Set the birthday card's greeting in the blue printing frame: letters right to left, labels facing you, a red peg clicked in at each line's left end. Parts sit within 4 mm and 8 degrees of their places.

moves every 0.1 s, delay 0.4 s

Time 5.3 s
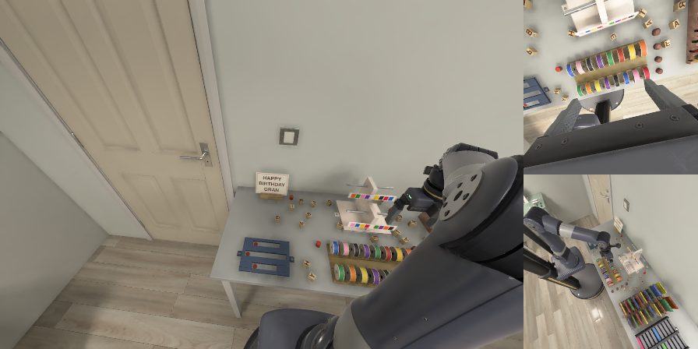C540 R612616329500600500600500490110e556531271

B503455500
B504447501
B504442501
B505437500
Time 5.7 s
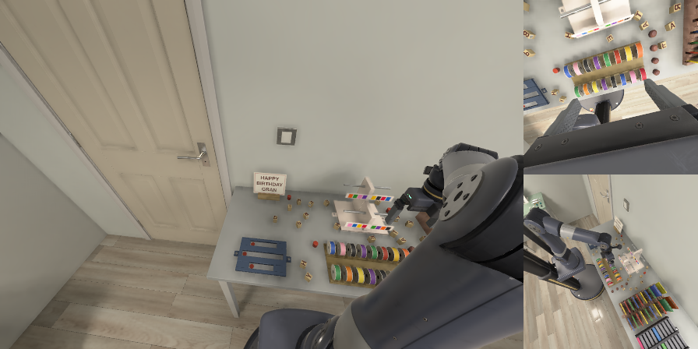C540 R613615329500600500600500490110e555531271

B505436500
B504438500
B504443500
B504449500
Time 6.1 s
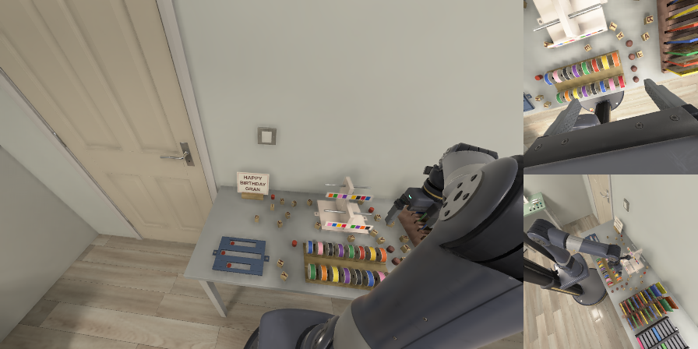C540 R613616329500600500600500490110e553531271

B503458501
B502469501
B501481500
hold
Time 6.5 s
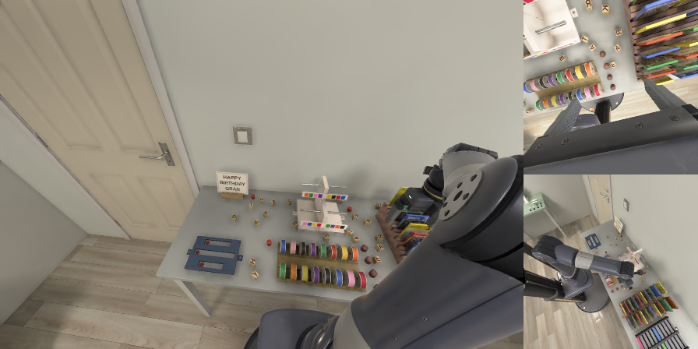C540 R612616329500600500600500490110e553531271

hold
R494501500500500500460 B500500500
R489504499500501500460
R473510499500502500460
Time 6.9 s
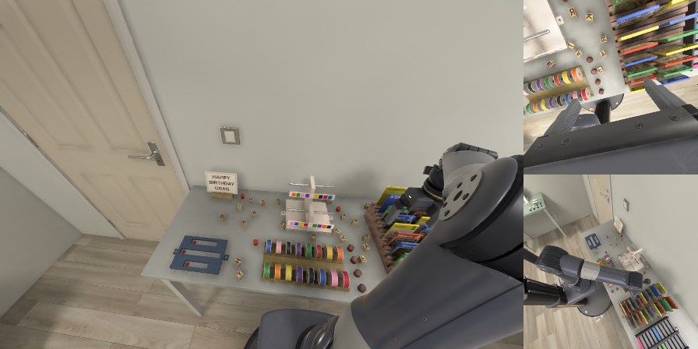C540 R612616329500600500600500490110e555531271

R457514499500504500460
R446518498500505500460
R441520498500505500460
R439521498500504500466
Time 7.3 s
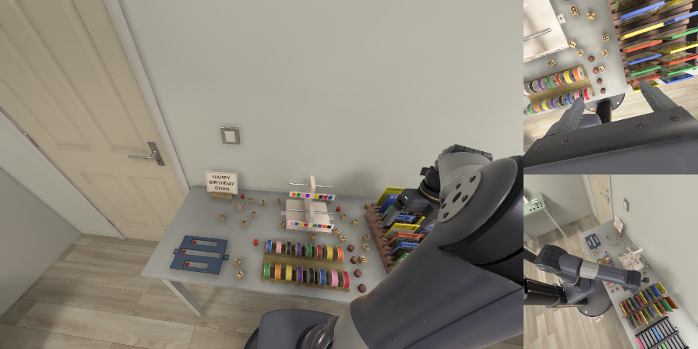C540 R609617328500600500599500489091e555531270

R439521499500505500500
R440521499500505501500
R439521498500505501500
R440521498501505501500
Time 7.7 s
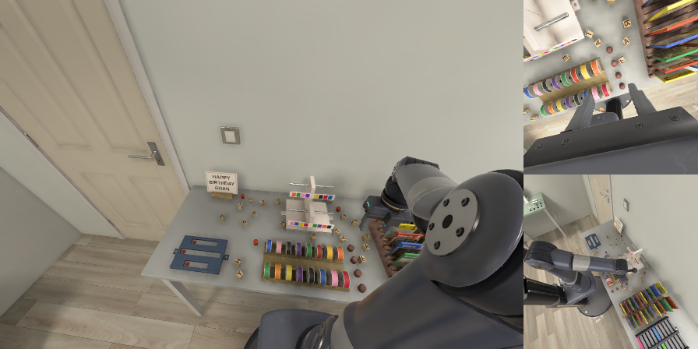C540 R585625328500600500598500482055e547529264

R439521499501505501500
R439521499500505501500
R440521499500505501500
R440522499500505501500
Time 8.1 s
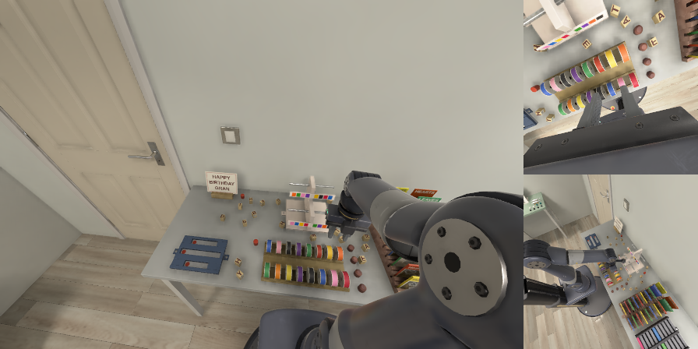C540 R559635327501600500597499475035e543529259

R439521500500505501500
R440521500500505501500
R439521500500505501500
R438521500500505501500
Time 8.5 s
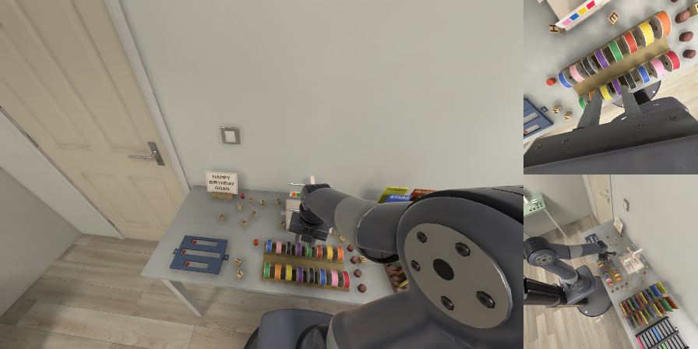C540 R533644326501600500595499468035e541529263

R439521500500504501500
R441522500501504501500
R446521499501505501500
R459519499500504501500
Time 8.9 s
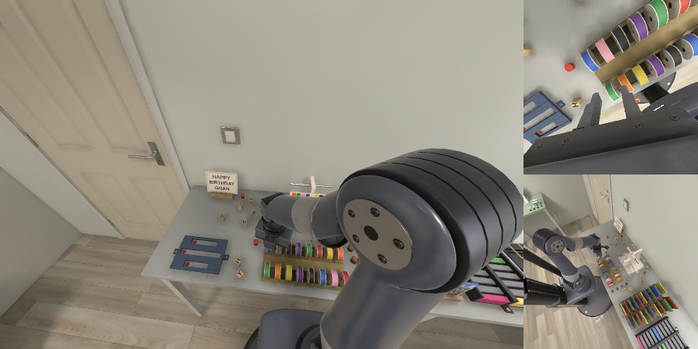C540 R506653326501600500592499461035e533531274

R474517501
R488512501
R497506501
R500502500
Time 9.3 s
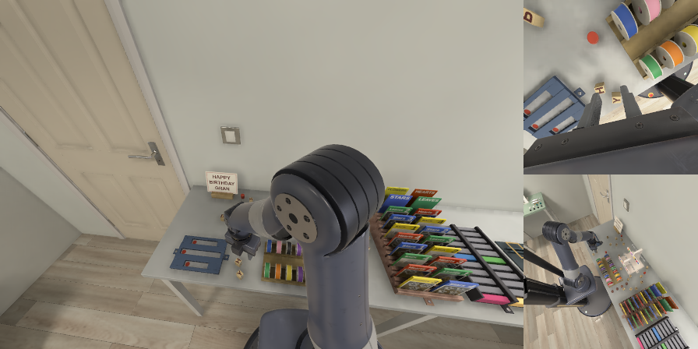C540 R482663325501600500589499455035e518537284

hold
hold
hold
hold
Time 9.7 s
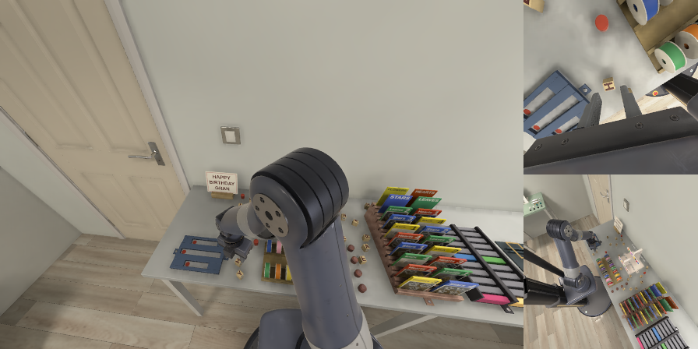C540 R478667325501600500589500454035e512540288

hold
R502499500
hold
R502499499
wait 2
R499509499500502500500
R497518498500503500500
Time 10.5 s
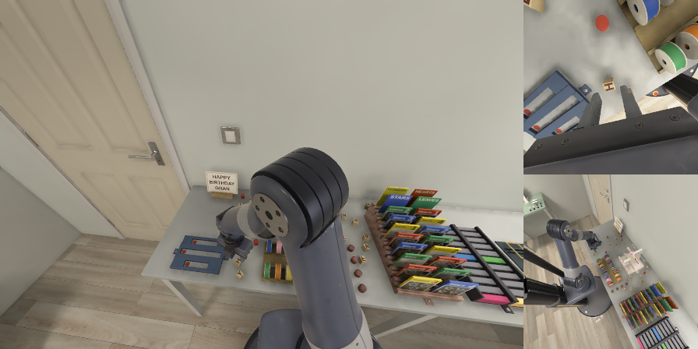C540 R478667325500600500589500454035e512540288

R497523498500502500500
R499522499
R500516500
R501509500
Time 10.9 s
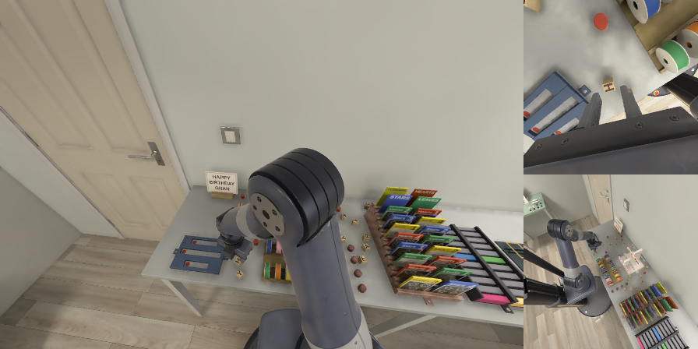C540 R477670325500600500588500452035e511541289

R501504499
hold
hold
R501499500
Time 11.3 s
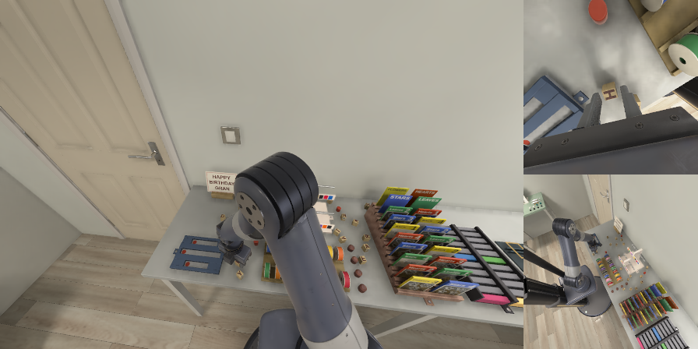C540 R476678324501600500587500451035e506546294

R501499500500501500465
hold
hold
hold
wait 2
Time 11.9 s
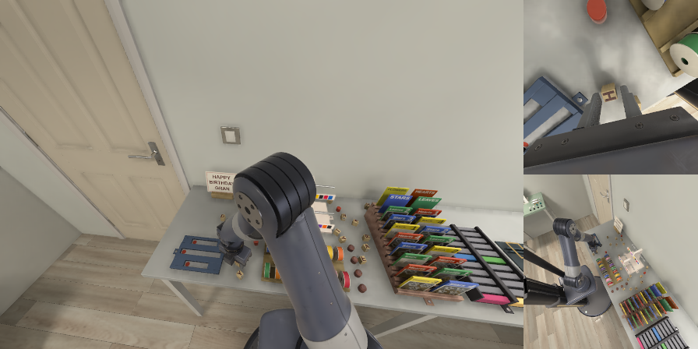C540 R476679324500600500587500451034e505546294

R501499500
R501494500
R500488500
R499480501500502500500
R495474503500506500500
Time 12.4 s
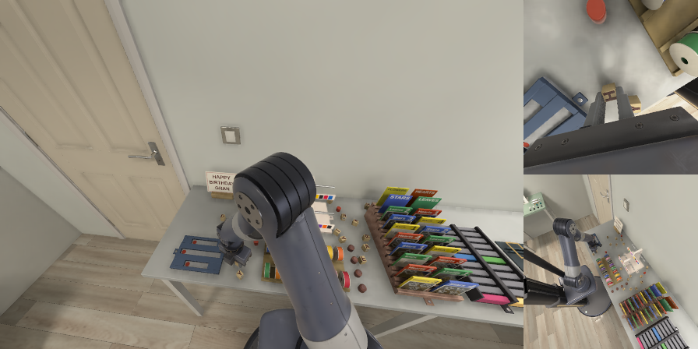C540 R476679324501600500587500451021e505546294

R487480509500516500500
R478490516500526500500
R472497521500534500500
R469499523500538500500
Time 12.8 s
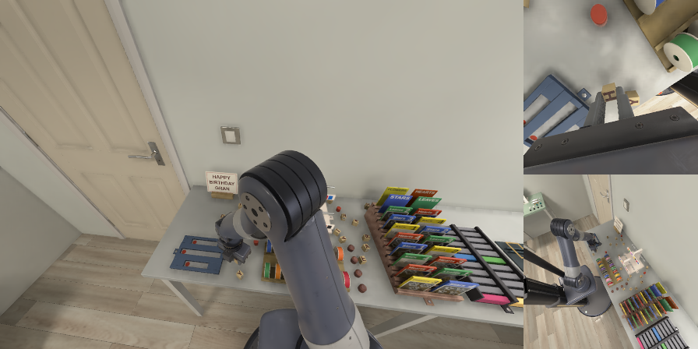C540 R476672325501600500586500449021e508544292

R468500523501539500500
R468500524501539501500
R470500522501536501500
R474499519501532500500
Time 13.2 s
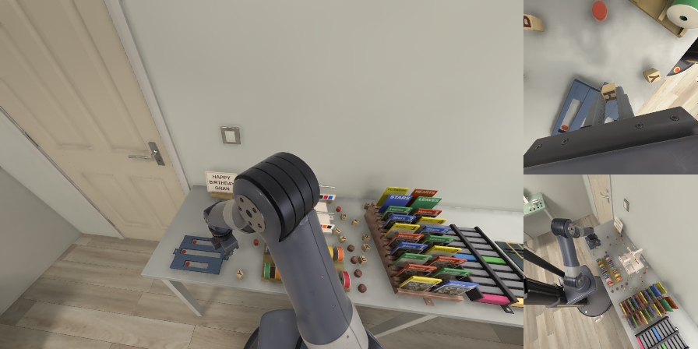C540 R466668332501600499558499418021e506545292

R482499513501522500500
R491499506500512501500
R498499502500505501500
hold
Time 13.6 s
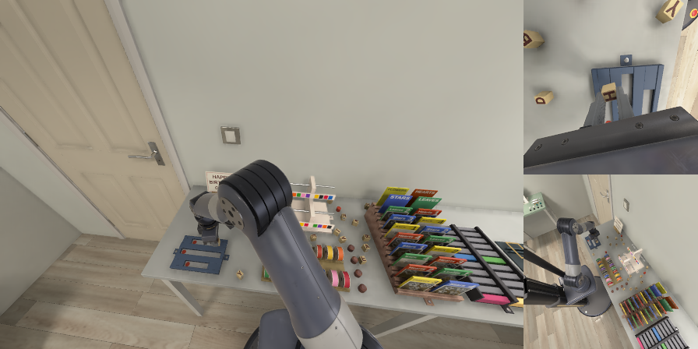C540 R452668342501600500506500400021e498552298

hold
hold
R499505498
R499511497
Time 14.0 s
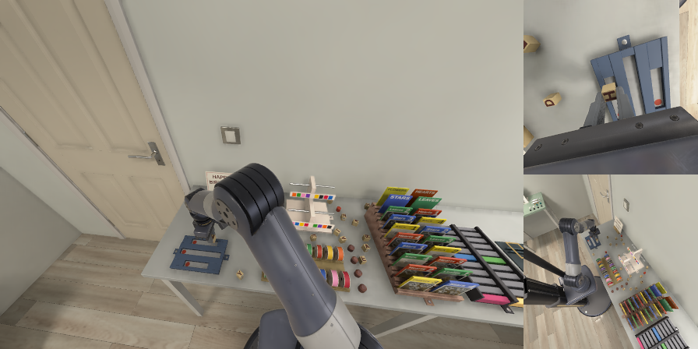C540 R448668345500600500489500401021e495556300

R499513498
R500511499
R502509499
R503507499
R504507499
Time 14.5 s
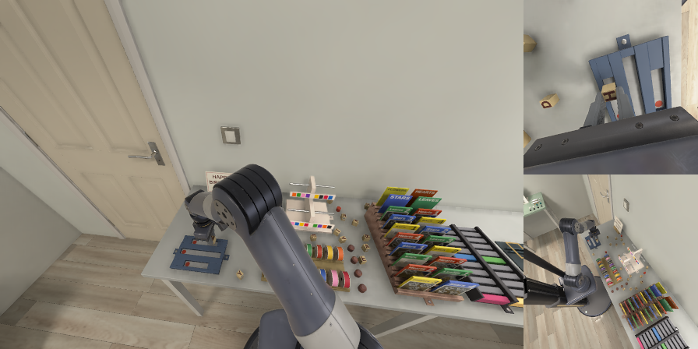C540 R448671344500600500489500401021e494557300

R504507498
R503504498
R502503498
hold
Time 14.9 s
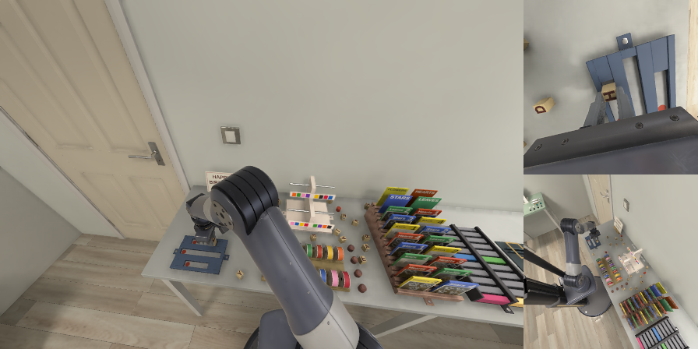C540 R448674345500600500489500401021e493558302

hold
R501501498500500500514
R501500498
R501499499
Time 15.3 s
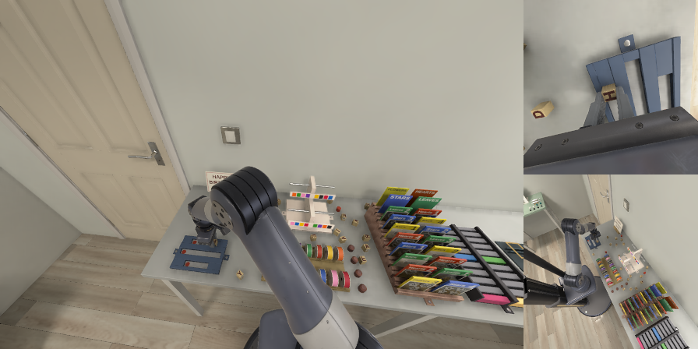C540 R448677344500600500489500401021e493559302

R501497500
R501494500
R501490500
R503479499500499500500
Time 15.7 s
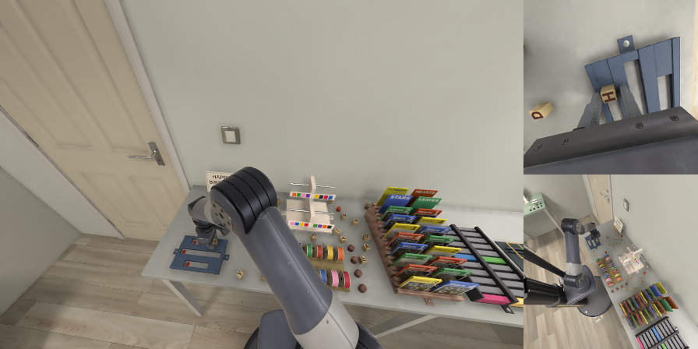C540 R449677344500600500489500401035e493559302

R508469499500497500500
R523472500500492500500
R539482501500486500500
R553492502500480500500
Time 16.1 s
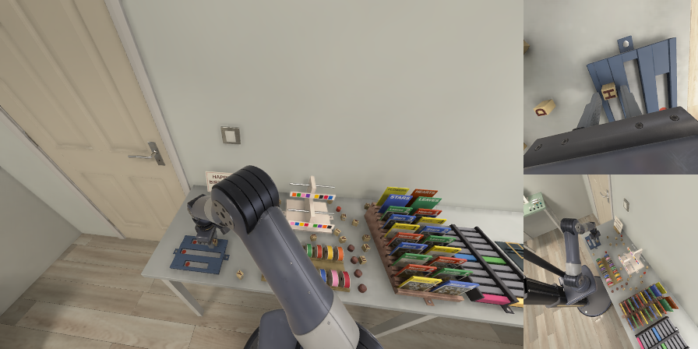C540 R449674344500600500489500401035e494558302

R561497502499476500500
R564499502499474500500
R564499501500474499500
R563500501500475499500
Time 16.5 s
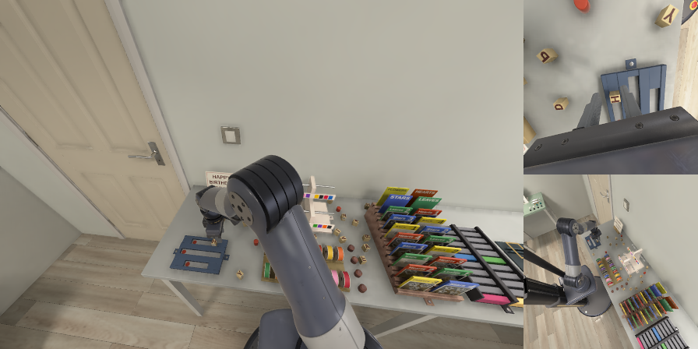C540 R461664345500600500505500400035e502550298

R565500502500474500500
R565499502500474500500
R565499501500474499500
R564500502500474499500
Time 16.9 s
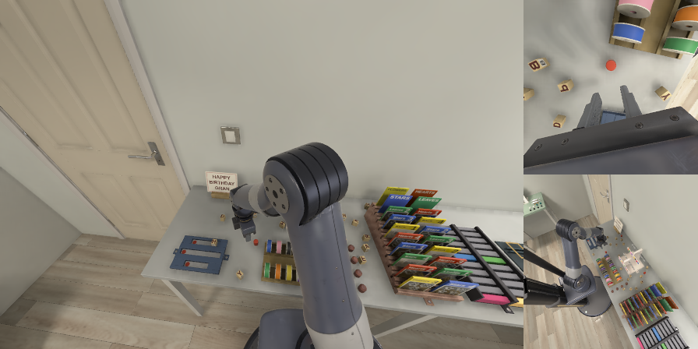C540 R488664346500600500542500409035e516543297

R563500502500475500500
R565499502500475500500
R564499502500475499500
R565500503500474499500
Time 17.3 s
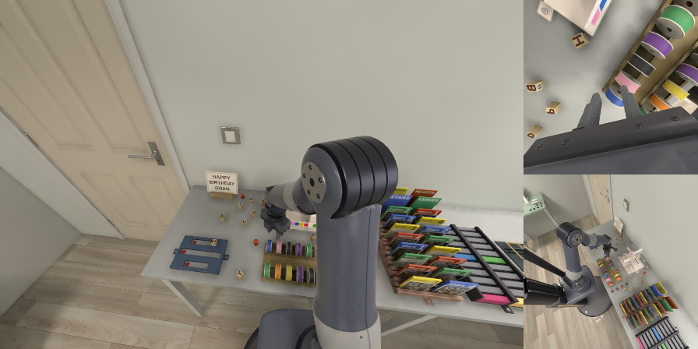C540 R515664347500600500573500431035e529539296

R565500503500474499500
R564500502500474500500
R564500502500474500500
R563500503500475499500
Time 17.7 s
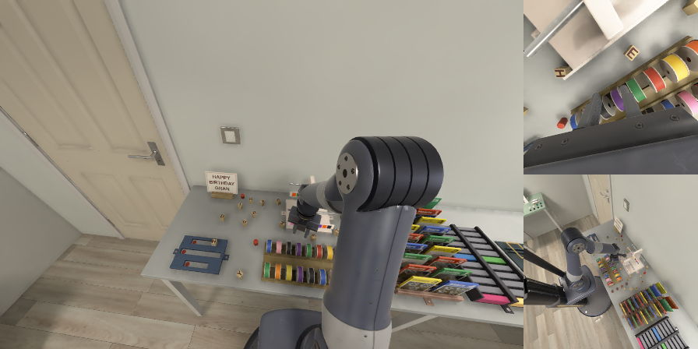C540 R543664348500600500593500463035e541538296

R560500503500476499500
R547503502500481499500
R533507501500487499500
R517508501500493499500
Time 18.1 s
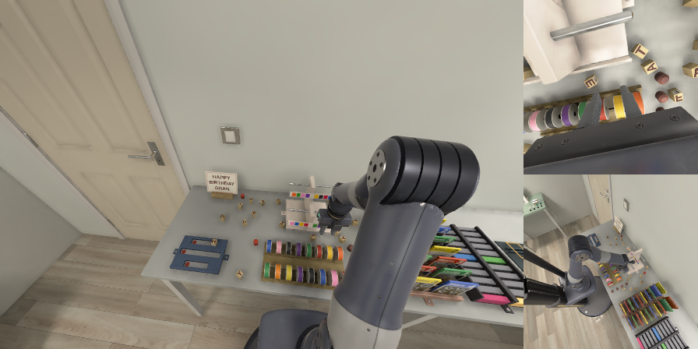C540 R571664349499600500600501501035e554540297

R506508501
hold
hold
hold
